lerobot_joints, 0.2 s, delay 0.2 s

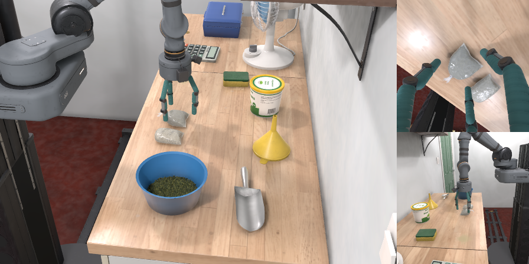R joints -58 35 46 129 0 5 112, 405 250 42, 0 0 -100, 100 -1 0, 98. Torso joints 887. Camera 622 -1028 881, -9 81 -58, 99 11 0
{"j1.pos": -58.4, "j2.pos": 34.5, "j3.pos": 46.1, "j4.pos": 129.4, "j5.pos": -0.1, "j6.pos": 4.8, "j7.pos": 112.0, "grip.pos": 77, "t1.pos": 886.8}

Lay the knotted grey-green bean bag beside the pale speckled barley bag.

{"j1.pos": -58.8, "j2.pos": 35.0, "j3.pos": 29.1, "j4.pos": 130.1, "j5.pos": -6.1, "j6.pos": 23.8, "j7.pos": 108.4, "grip.pos": 77, "t1.pos": 886.7}
